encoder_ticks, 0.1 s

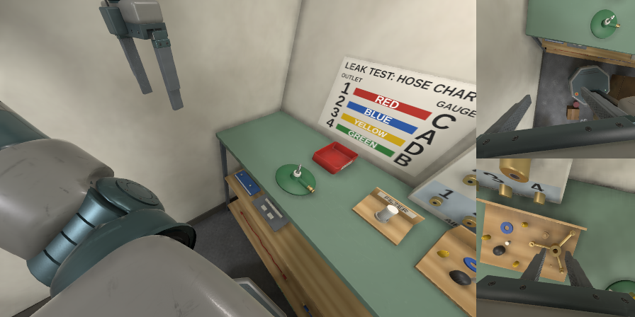R joints 90 76 -82 112 -87 97 -129, 497 -479 61, 0 0 -100, -26 -97 0, 48. L joints 27 125 4 123 136 -98 29, 289 448 327, 0 0 -100, 0 -100 0, 128. Torso joints 581. Base. Camera 115 52 490, 55 46 -70, 64 -77 0
3066,2913,1111,3317,1054,3148,576,48,2351,3475,2097,3443,3592,930,2375,128,581,0,0,2048

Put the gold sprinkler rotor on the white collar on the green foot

3072,2914,1072,3320,1043,3117,577,48,2351,3475,2098,3442,3592,929,2375,128,581,0,0,2048
